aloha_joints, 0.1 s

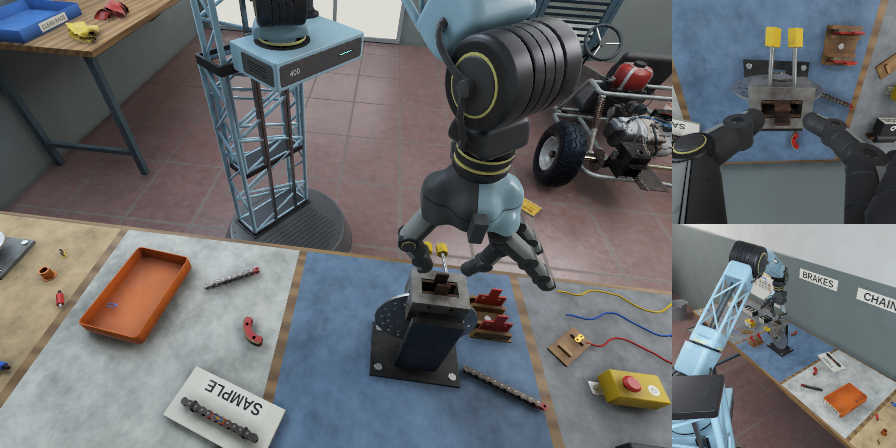R joints 32 46 13 73 -7 59 -56, 814 -326 269, 7 4 -100, 80 59 8, 40, tips 0 -33 176, 30 124 157, 0 31 178, -30 124 157. Torso joints 588. Camera 891 -667 676, -45 51 -74, 72 69 3
[0.564, 0.801, 0.230, 1.282, -0.115, 1.030, -0.981, 0.26, 0.000, -0.033, 0.176, 0.030, 0.124, 0.157, 0.000, 0.031, 0.178, -0.030, 0.124, 0.157, 0.588]

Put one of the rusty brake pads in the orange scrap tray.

[0.562, 0.805, 0.229, 1.285, -0.117, 1.024, -0.979, 0.25, 0.000, -0.031, 0.176, 0.030, 0.124, 0.158, 0.000, 0.029, 0.178, -0.030, 0.124, 0.158, 0.588]
